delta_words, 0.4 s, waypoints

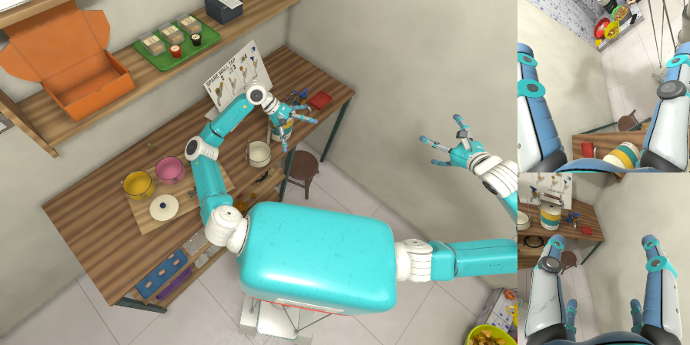R 575 676 491, -7 50 86, 99 12 1, 126, tips 0 -73 123, 72 0 123, 0 72 123, -72 0 123. L 165 824 636, 73 64 -24, -39 11 -92, 126, tips 0 101 104, 99 0 105, 0 -99 106, -100 0 105. Base. Camera 1252, 2 87 48, 100 -3 0

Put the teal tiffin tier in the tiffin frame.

R left 1 up 1 away 1 tipaway 0 L left 56 down 37 away 17 tipaway 2 ccw 15 tipleft 7t500491506i486500509m500513509r506500504 B500500500
